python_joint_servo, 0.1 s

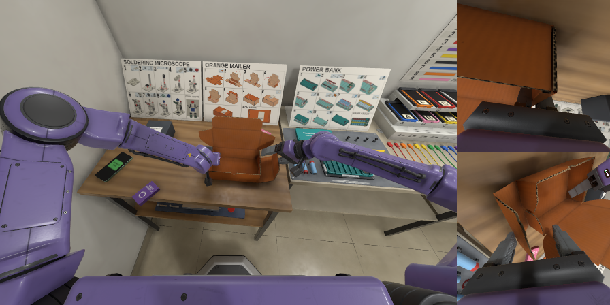R joints 98 68 68 115 -69 -41 59, 521 -175 907, 35 57 -75, 7 78 62, 75. L joints 118 15 38 109 -115 -49 124, 558 77 852, 61 -6 -79, 9 100 0, 13. Torso joints 726. Base. Head 0 52. Camera 126 0 1435, 62 0 -78, 0 -100 0
right.servo_j([1.704, 1.193, 1.190, 2.000, -1.209, -0.710, 1.038])
right.gripper.move(0.075)
left.servo_j([2.061, 0.265, 0.665, 1.903, -2.015, -0.855, 2.168])
left.gripper.move(0.013)
torso.move(0.726)
base.move(0.000, 0.000, 0.000)
head.move(0.000, 0.901)

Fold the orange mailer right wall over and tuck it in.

right.servo_j([1.670, 1.197, 1.181, 2.002, -1.256, -0.620, 1.017])
left.servo_j([2.060, 0.266, 0.665, 1.903, -2.019, -0.856, 2.169])
left.gripper.move(0.000)
head.move(0.001, 0.900)
